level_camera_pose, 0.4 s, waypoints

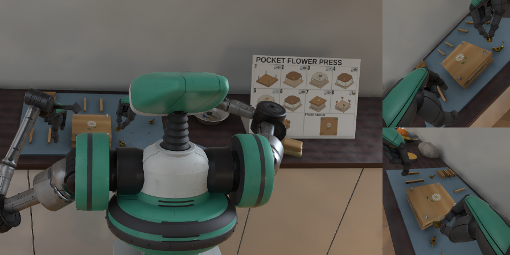R -97 1100 1448, -26 95 -18, -71 -7 70, 0, tips 15 42 124, 16 54 125, 6 46 63, -10 42 56, -22 42 51. L -287 1088 1361, 4 100 1, -10 1 -99, 32, tips 15 -13 125, 15 -77 125, 6 -43 74, -10 -40 67, -21 -39 60. Base. Camera 1184, 7 60 80, 99 -12 0
R476775612474595482429493570000t500500500i500500500m500500500r500500500l500500500 L428772590504600501490501401032t500500500i500500500m500500500r500500500l500500500 B500500500

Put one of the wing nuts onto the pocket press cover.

R468770609470592474423493563001t502514495i503487495r500501499l501499501 L428772590504600501490501401011t500484500i500513500l500500501
